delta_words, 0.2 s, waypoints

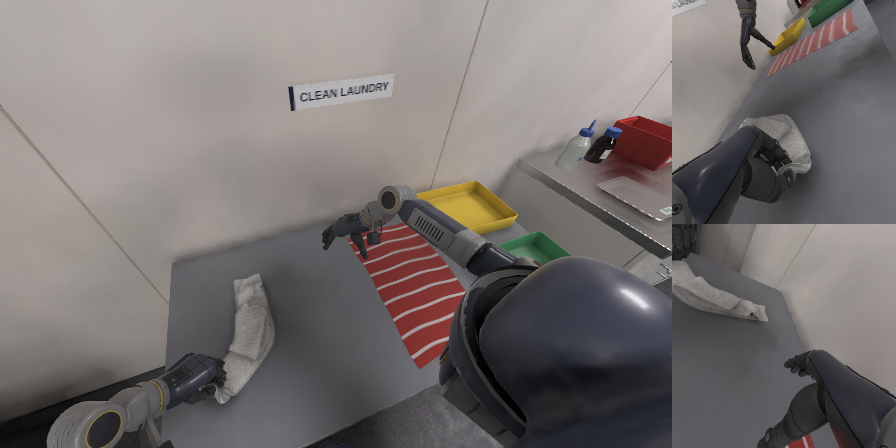R 27 597 501, 0 100 0, -95 0 32, 96, tips 15 -12 123, 21 106 124, 4 106 125, -12 107 122, -28 104 102. L -268 673 173, 5 100 7, -53 8 -85, 3, tips 16 -41 122, 21 -58 125, 4 -58 124, -12 -55 122, -28 -57 109. Base. Head -32 44. Camera 705, 0 70 71, 100 0 0

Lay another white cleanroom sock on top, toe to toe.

R right 0 close 1t499501500i500500500m500499500r500500500l501500501 L right 2 up 9 away 2 close 3t501492497i500508497m500501499r500502500l501501500 B500500500
